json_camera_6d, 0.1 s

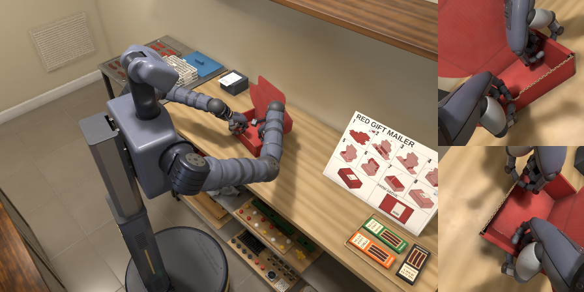R 223 2 1611, 24 89 38, -43 -25 86, 9, tips 18 30 107, 18 63 105, 6 44 65, -10 43 58, -22 41 53. L 98 -58 1669, 5 71 70, -88 37 -30, 0, tips 17 -36 106, 20 -50 106, 6 -45 63, -10 -42 56, -22 -42 51. Base. Camera 1975, -5 -71 -70
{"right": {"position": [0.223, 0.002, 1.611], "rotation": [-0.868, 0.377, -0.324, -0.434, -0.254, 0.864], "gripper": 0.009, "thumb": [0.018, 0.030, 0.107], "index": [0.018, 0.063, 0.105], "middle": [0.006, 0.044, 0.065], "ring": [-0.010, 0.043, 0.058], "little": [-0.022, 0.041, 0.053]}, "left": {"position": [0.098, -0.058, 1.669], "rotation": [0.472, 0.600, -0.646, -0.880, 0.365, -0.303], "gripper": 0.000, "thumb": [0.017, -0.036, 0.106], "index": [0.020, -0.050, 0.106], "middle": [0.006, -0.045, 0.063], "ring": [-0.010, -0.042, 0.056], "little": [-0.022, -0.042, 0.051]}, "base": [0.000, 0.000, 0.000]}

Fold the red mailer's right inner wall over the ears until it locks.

{"right": {"position": [0.224, 0.005, 1.616], "rotation": [-0.868, 0.375, -0.326, -0.449, -0.309, 0.838], "gripper": 0.000, "thumb": [0.019, 0.049, 0.096], "index": [0.020, 0.048, 0.100], "middle": [0.006, 0.045, 0.064], "ring": [-0.010, 0.043, 0.058], "little": [-0.022, 0.041, 0.053]}, "left": {"position": [0.097, -0.056, 1.672], "rotation": [0.473, 0.602, -0.644, -0.880, 0.360, -0.310], "gripper": 0.000, "thumb": [0.020, -0.057, 0.091], "index": [0.024, -0.033, 0.093], "middle": [0.006, -0.045, 0.063], "ring": [-0.010, -0.041, 0.057], "little": [-0.022, -0.042, 0.051]}, "base": [0.000, 0.000, 0.000]}
